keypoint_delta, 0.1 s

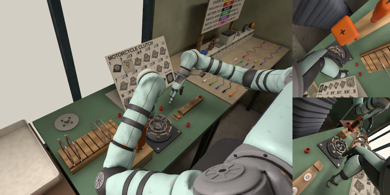R 179 593 699, 0 100 0, -65 0 -76, 58, tips 13 -9 104, 13 87 105, 5 36 63. L -6 515 515, -56 64 52, -68 -72 14, 18, tips 13 -24 105, 20 -54 105, 5 -54 106. Base. Camera 709, 4 65 76, 100 -6 0

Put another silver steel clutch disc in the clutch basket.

R500500500497500496503500503t500500500i500500500m500500500 L480483512506530470507516479t500500500i500501500 B500500500
